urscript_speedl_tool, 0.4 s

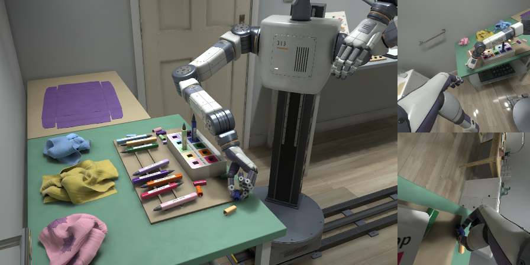R 114 635 855, -26 78 -57, 96 20 -17, 4, tips 15 32 125, 16 59 125, 6 44 73, -10 40 65, -21 39 59. L 434 294 1011, 0 98 21, 79 -12 59, 96, tips 15 12 123, 21 -106 124, 4 -106 125, -13 -107 122, -28 -104 102. Base. Camera 1456, 0 45 89, 100 0 0

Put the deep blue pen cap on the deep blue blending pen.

speedl(in_tool([-0.006, -0.037, -0.060, -0.04, 0.20, 0.13]), a=5) # right
rq_move(255) # right
set_thumb([0.000, 0.005, -0.001]) # right
set_index([-0.001, -0.003, 0.002]) # right
set_middle([0.000, 0.001, -0.006]) # right
set_ring([0.000, 0.000, -0.006]) # right
set_little([0.002, 0.003, -0.004]) # right
speedl(in_tool([0.000, 0.000, 0.000, 0.00, 0.00, 0.00]), a=5) # left
rq_move(0) # left
set_thumb([0.000, 0.000, 0.000]) # left
set_index([0.000, 0.000, 0.000]) # left
set_middle([0.000, 0.000, 0.000]) # left
set_ring([0.000, 0.000, 0.000]) # left
set_little([0.000, 0.000, 0.000]) # left
set_base([0.000, 0.000, 0.000])
